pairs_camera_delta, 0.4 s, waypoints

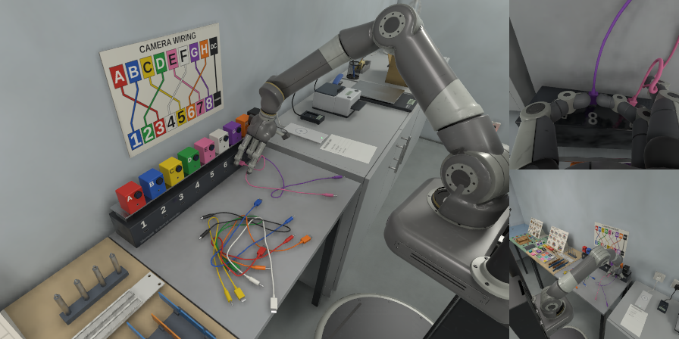R 3 -62 1184, -23 72 66, -48 51 -72, 9, tips 0 -18 159, 30 94 176, 0 14 161, -30 94 176. Base. Camera 1558, 1 -80 -60

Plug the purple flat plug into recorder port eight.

position x=-6 y=-3 z=+3 rotation rx=+0.2 ry=-0.1 rz=+0.2 grip=-9 thumb thumb_x=+0 thumb_y=+19 thumb_z=-11 index index_x=+0 index_y=+0 index_z=+0 middle middle_x=+0 middle_y=-28 middle_z=-20 ring ring_x=+0 ring_y=+0 ring_z=+0 | base forward=+0 left=+0 turn_left=+0.0
